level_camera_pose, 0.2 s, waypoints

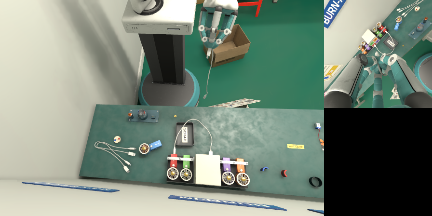R 103 444 400, -23 70 -68, 23 72 66, 2, tips 0 -8 145, 8 -2 146, 6 7 147, -6 8 146, -8 -2 146. Base. Camera 1681, -12 92 38, 99 13 0
R526611350477570432523572566002t500500500i500500500m500500500r500500500l500500500 B500500500

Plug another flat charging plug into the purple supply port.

R526614350474568432515573567000t500506496i490503494m491489492r506491494l512503493
